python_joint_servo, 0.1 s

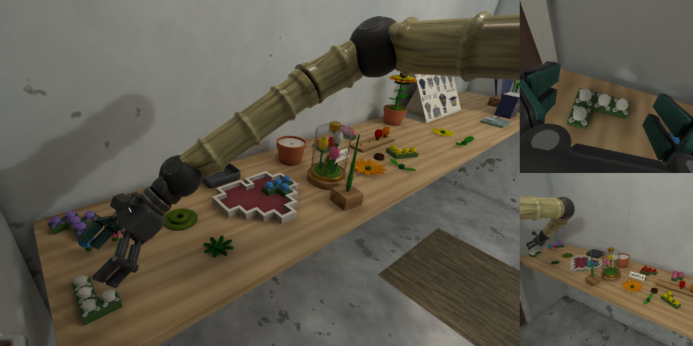R joints 86 11 60 79 -21 -12 105, 785 277 101, 9 82 -57, 99 -11 0, 112. Torso joints 744. Base. Camera 261 361 555, 62 -62 -49, -69 -72 3
arm.servo_j([1.496, 0.185, 1.055, 1.385, -0.363, -0.217, 1.827])
arm.gripper.move(0.112)
torso.move(0.744)
base.move(0.000, 0.000, 0.000)

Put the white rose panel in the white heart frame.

arm.servo_j([1.473, 0.150, 1.062, 1.334, -0.358, -0.227, 1.818])
